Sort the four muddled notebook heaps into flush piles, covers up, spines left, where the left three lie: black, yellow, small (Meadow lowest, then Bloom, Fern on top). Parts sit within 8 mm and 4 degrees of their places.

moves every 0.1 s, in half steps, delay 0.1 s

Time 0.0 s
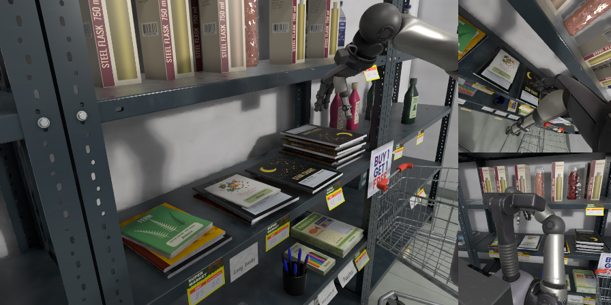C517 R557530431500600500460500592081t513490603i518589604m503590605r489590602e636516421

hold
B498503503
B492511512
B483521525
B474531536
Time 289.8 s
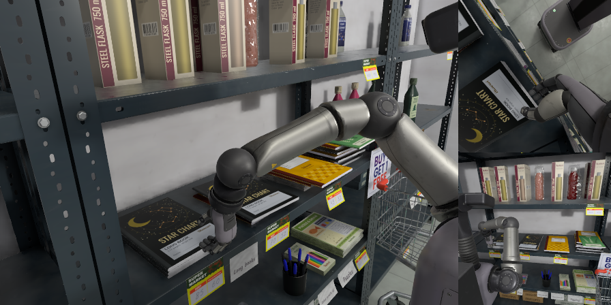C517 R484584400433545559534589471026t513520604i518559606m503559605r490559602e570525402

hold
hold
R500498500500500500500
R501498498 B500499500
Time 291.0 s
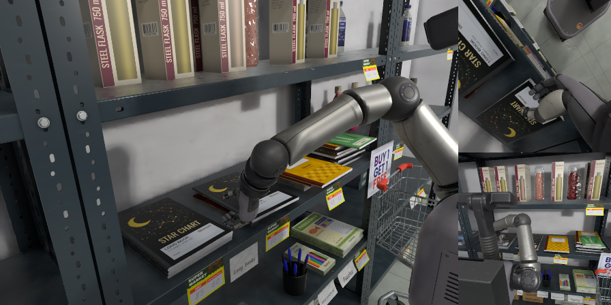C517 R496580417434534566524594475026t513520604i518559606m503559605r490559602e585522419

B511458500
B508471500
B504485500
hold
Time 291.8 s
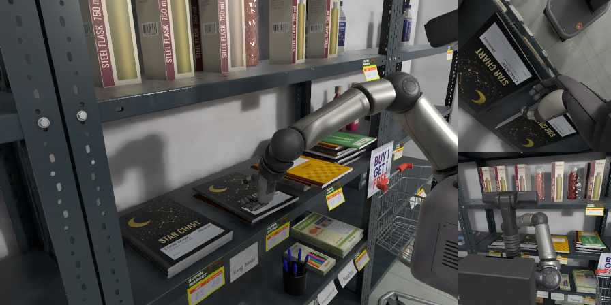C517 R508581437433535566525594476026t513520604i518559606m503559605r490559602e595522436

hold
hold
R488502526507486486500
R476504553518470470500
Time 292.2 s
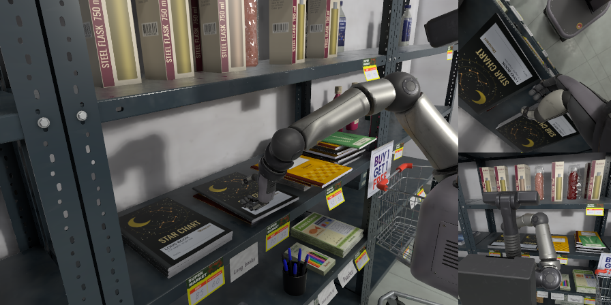C517 R508580438433535566524594475026t513520604i518559606m503559605r490559602e595522436

R459506587528452455500
R447508606537440446500
R440508625547426438500
R434508636554416435500
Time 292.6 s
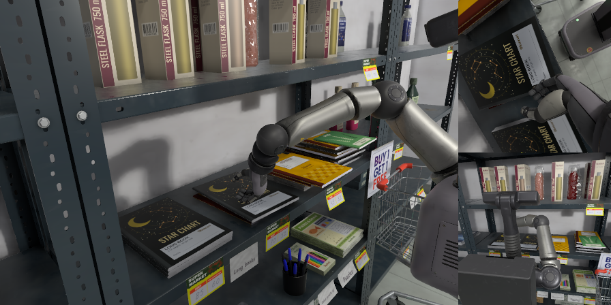C517 R502581450428542555548588496026t513520604i518559606m503559605r490559602e590528442

R431510643560408437500
R429510644563402440500
R430512640563402447500
R435512634562404455500
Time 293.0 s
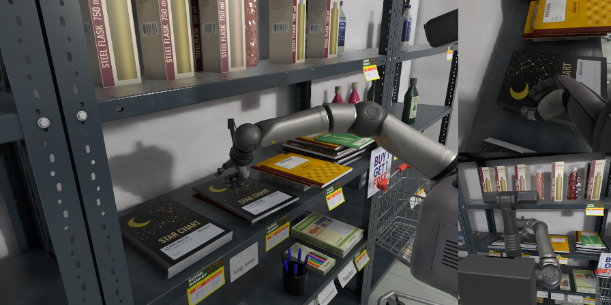C517 R490584473424557531564557551026t513520604i518559606m503559605r490559602e582541446

R441512619556412463500
R449512603549422471500
R460512577537440480500
R471514553526456486500
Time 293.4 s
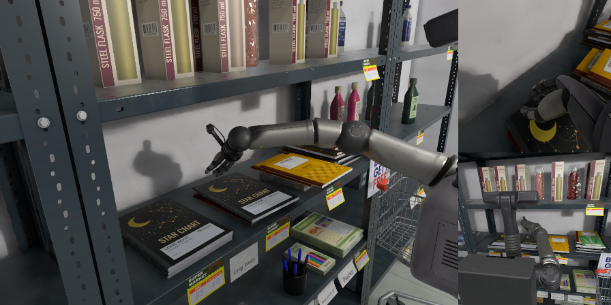C517 R481587492428568513539524589026t513520604i518559606m503559605r490559602e577554450

R483520528
R492526510507488498500
R497528501
R501526496
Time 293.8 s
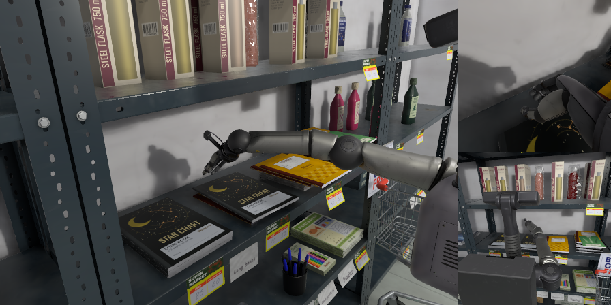C517 R476591501431572506517508598026t513520604i518559606m503559605r490559602e575562451

R511516487
R521506474
R535498458
R545496448e544416514
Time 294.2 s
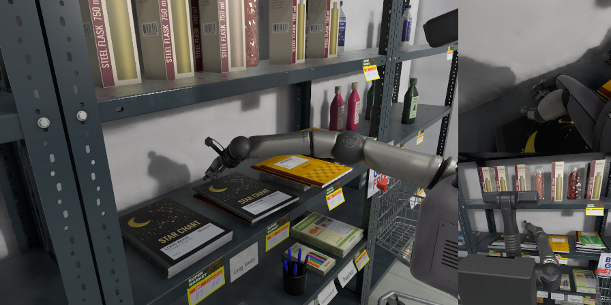C517 R477595499431572506516508598026t513520604i518559606m503559605r490559602e577559454

R545498448
R540500457
R526500471
R512496485
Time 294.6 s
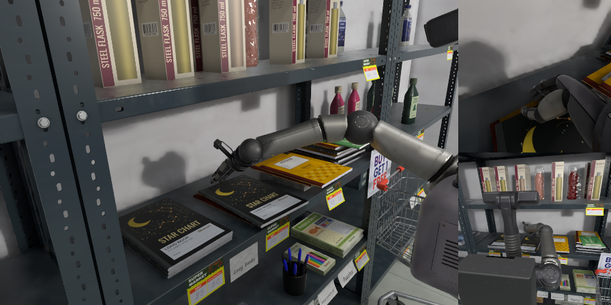C517 R484594491431572506516508598026t513520604i518559606m503559605r490560602e584546456

R502476494
R502456494498504499500
R522454482490520503500
R546466462478540509500
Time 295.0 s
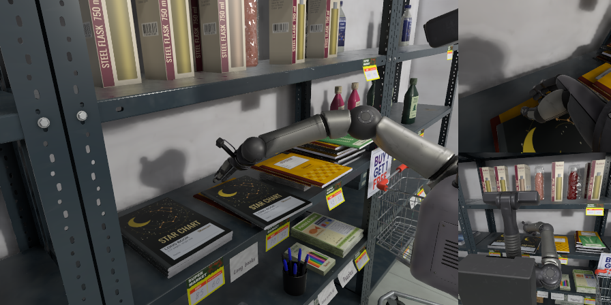C517 R486591490431572506517508598026t513520604i518559606m503559605r490560602e586543455

R582480430461572518500
R611486403446596525500
R632490387437614532500e549428471
R640494382434618539500
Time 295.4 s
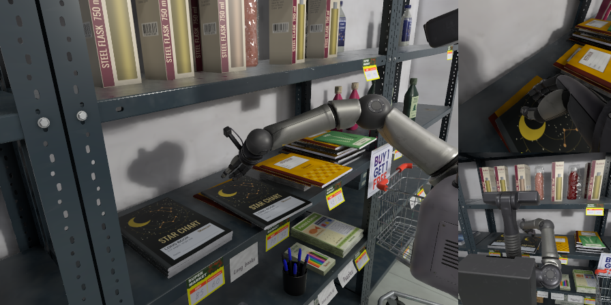C517 R497587480428568517547529583026t513520604i518559606m503559605r490560602e590535452

R640498382436618544500
R642504382439616550500
R640510382440614557500e593438486
R635514384443610560500e599442481
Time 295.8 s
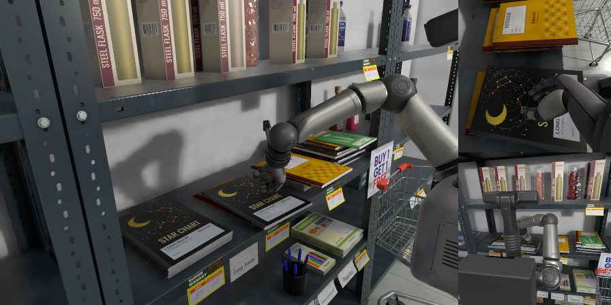C517 R517586463431561539572563530026t513520604i518559606m503559605r490560602e601523449

R614518402454592553500e586460492
R588524426466570541500e560482510
R550536457480542525500e524504522
R520548480489520511500
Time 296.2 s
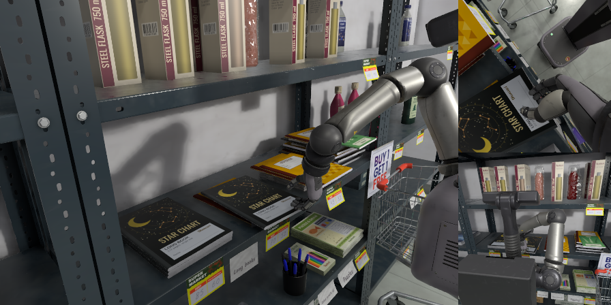C517 R541589444443553563542584466026t513520604i518559606m503559605r490560602e616515447

R502554494
R498552499
R498536499
R500520500
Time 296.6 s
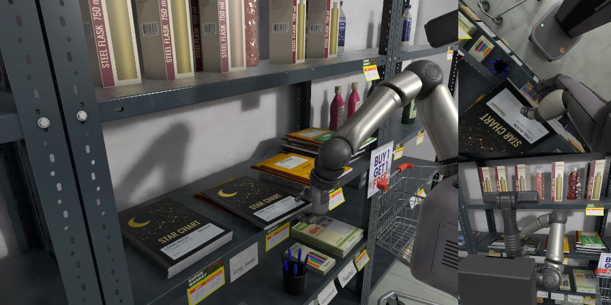C517 R544597442446553565534585459026t513520604i518559606m503559605r490560602e614517449

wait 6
R499498497
hold
hold
hold
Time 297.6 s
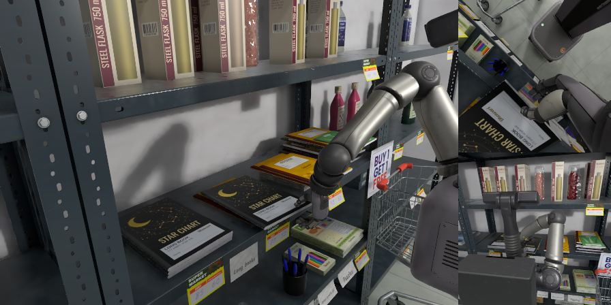C517 R544599442446553565534585459026t513520604i518559606m503559605r490560602e613517449

R490500509
R480500518
R472500530
R468500535
R471500532500502500500
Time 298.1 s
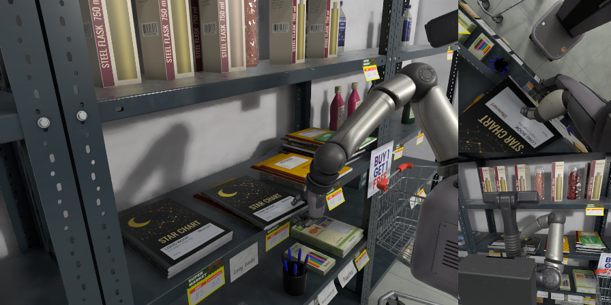C517 R541600445446553565534585459026t513520604i518559606m503559605r490560602e612519450

R476498525503502503500
R488494510514500514500
R499488497533500527500
R511480489554500544500e500460415
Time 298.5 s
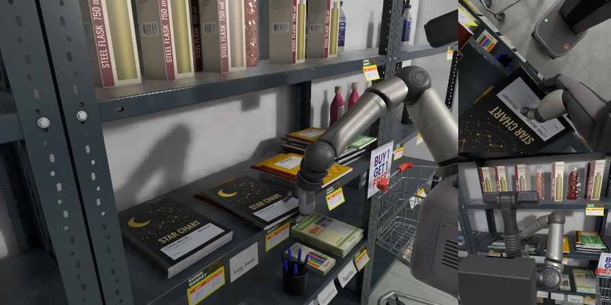C517 R537600450446552566533585459026t513520604i518559606m503559605r490560602e610520451

R515476484569500556500e483474419
R511476483564500556500e468496449
R506478485552498549500t500504500i500499500m501500500r500495500e459510472
R502484490533498532500t500505500m501500500e468512488
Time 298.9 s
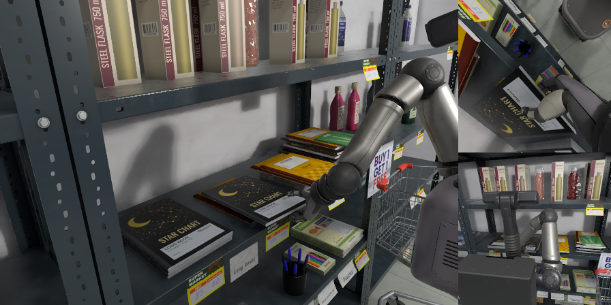C517 R538595448437508577506600494027t513520604i518560606m503560605r490560602e608515438

Rm500499500r500499500
Rt500504500m499500500
Rt500504500
Rt500504500
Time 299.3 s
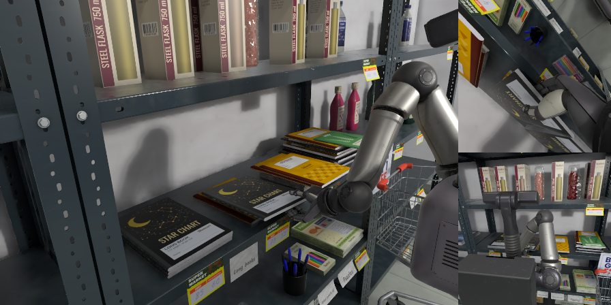C517 R539592447437488576493599509022t513525604i518559606m503560605r489559603e604517436

Rt500504500
Rt500504500
Rt500504500
Rt500504500
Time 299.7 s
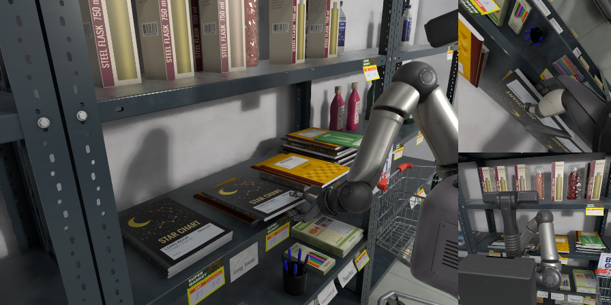C517 R539592447437488577493599509018t513530604i518560606m503560605r489559603e604517436

Rt500504500
Rt500504500
Rt500504500
Rt500503498i500496499m500498499r500498499
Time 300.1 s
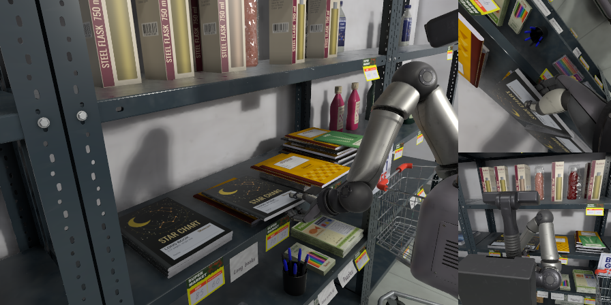C517 R539592447437489577493599509014t513533605i518560606m503560605r489559603e604517437

Rt501513494i500489498m501495499r500497499
Rt503524486i499482494m501491497r500495499
Rt504528481i499479492m501490496r500495499
Rt504527482m500491497
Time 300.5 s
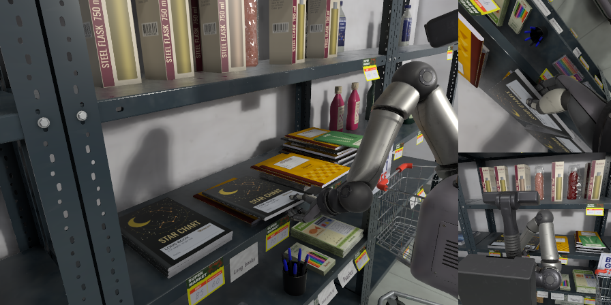C517 R539592447437489577493599509004t513540602i517556605m504557604r489557602e604517437

Rr501495499
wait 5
R500494500501500503500
R501472498506500507500e510500519
R501446498511500511500e521498525
R501426496515500512500e528498534
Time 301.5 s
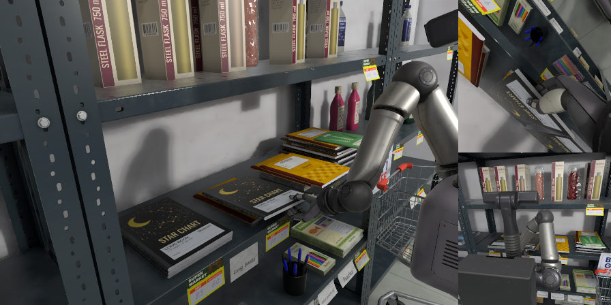C517 R539591447437488576492599510004t513540602i517556605m503557604r490556602e604516437

R503420499514500514500e531494525
R503440499511500511500e524496515
R501466498508500507500
hold
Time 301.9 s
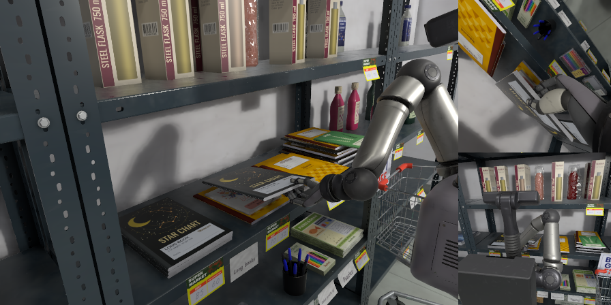C517 R539579447438478575486598516004t513539603i517555605m503556604r490555602e610516442

hold
hold
B500501500
B497507500
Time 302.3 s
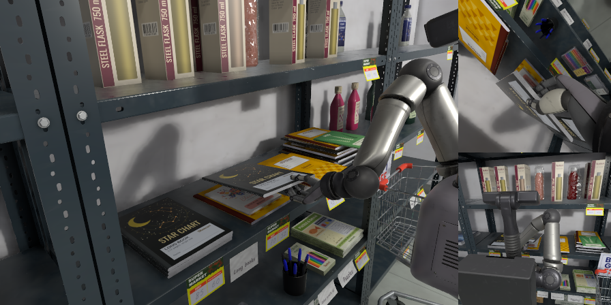C517 R539578447438477575486597518005t513539603i517555605m503556604r490555602e610516442

B492519500
R498498495503500503500 B486532499
B482544499
B478552499
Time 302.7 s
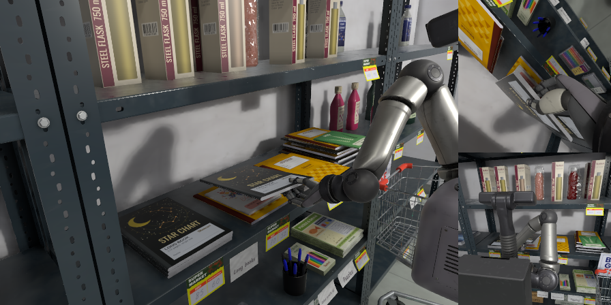C517 R536578441438477575485597518005t513539603i517555605m503556604r490555602e607516435

B476556500
B476557500
R503496499 B478554499
B481547499
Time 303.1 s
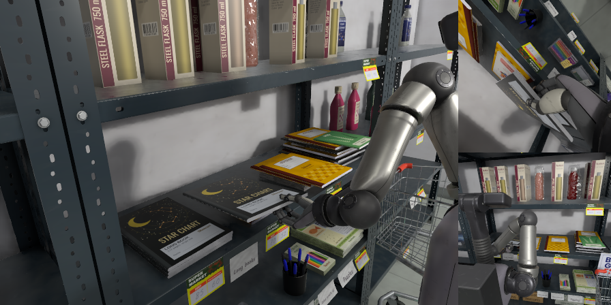C517 R528578420438476575485597518005t513539603i517555605m503556604r490555602e598516412

B484537499
B489525500
B495512500
hold
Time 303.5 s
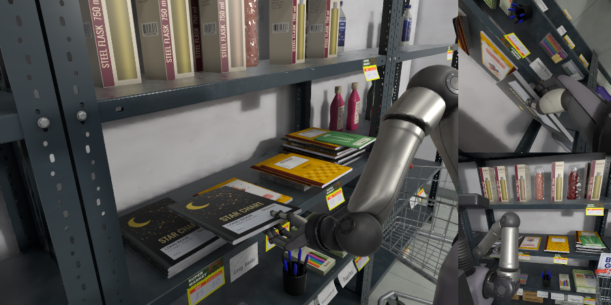C517 R520577401438476575485597519005t513539603i517555605m503556604r490555602e591515395

hold
hold
hold
R500498496
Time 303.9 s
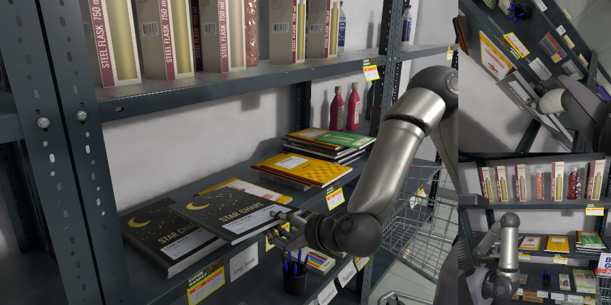C517 R520578400438476575485597518005t513539603i517555605m503556604r490555602e591515395

hold
hold
R442498506501494503500t505528482i500482494r500496499
R388498514501488503500
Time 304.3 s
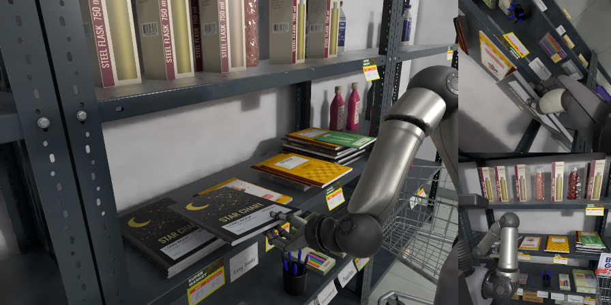C517 R520578400438476575485597518005t513539603i517555605m503556604r490555602e591515395

R352498519502484501500
R358502519502484501500
R403520513497488497500
R451542505492494493500
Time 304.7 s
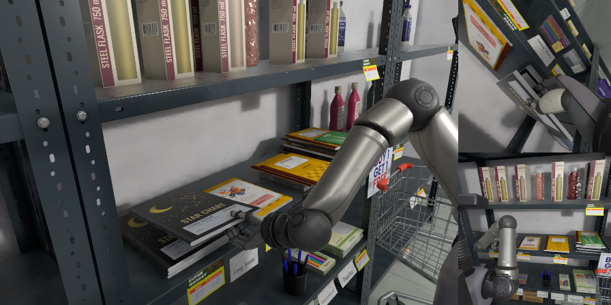C517 R497578403432477570484597517005t514539603i518556605m503556604r490555602e581521396

R485560501489498489500
R497564501487500489500
R500544500
R501524498494500493500t503522487i499487495m500495498
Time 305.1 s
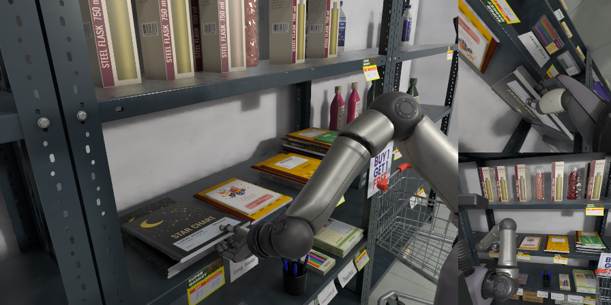C517 R493588404430486570490599510004t514539603i518555605m503556604r490555602e575526398

Rt501508497i500496499m500499500r500499500
R501500498t500499500i500501500m500501500r500501500
Rt500497500i500502500m500502500r500502500
Rt500496500i500503500m500503500r500503500
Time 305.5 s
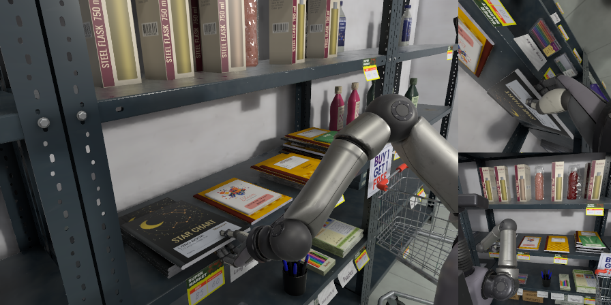C517 R493590404430489571492599508007t514538603i518557605m503557605r490557602e574528399

Rt500496500i500504500m500504500r500504500
Rt500486501i500506500m500507500r500506500
Rt499486501i499506500m500507500r500505499
Rt499488501i499505500m500506500r500504499
